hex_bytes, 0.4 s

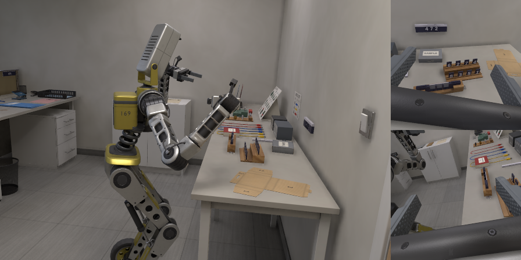R 129 206 1419, -3 14 99, 100 4 3, 110. L 10 143 1928, 91 19 -37, -40 14 -91, 110. Base. Camera 1337, 1 23 97, 100 -5 0

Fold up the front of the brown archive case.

800800800800800800000800800800800800800000B377AB568
